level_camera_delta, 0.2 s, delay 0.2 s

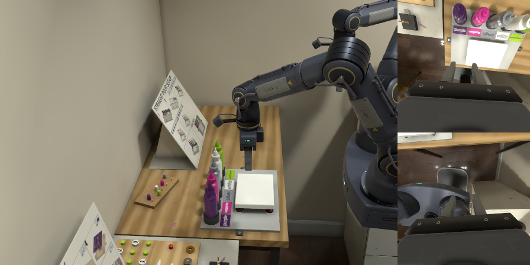R 450 626 1449, -4 100 -3, 9 3 100, 39. L 110 735 1153, 1 100 0, 9 0 100, 39. Base. Camera 951, -3 48 88, 100 6 0

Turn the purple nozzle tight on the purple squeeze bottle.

R447516413490460515513 L447506495500409501500 B500500500
